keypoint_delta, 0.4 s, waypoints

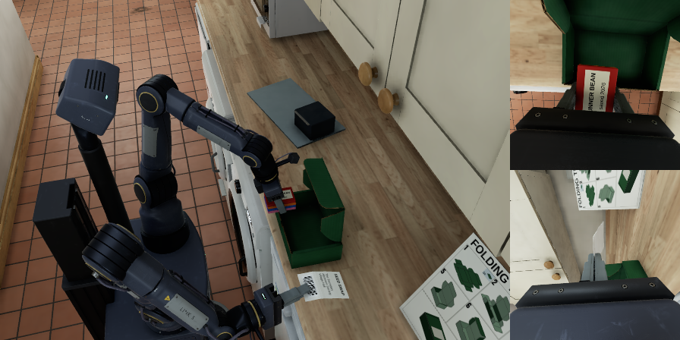R 73 979 595, 90 0 44, 0 100 0, 0. L 28 1035 934, 27 96 6, 18 1 -98, 57. Base. Camera 1164, -3 69 72, 100 5 0

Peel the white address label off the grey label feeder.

R501500500499505500499496500 L540510482499500505501500493 B500500500
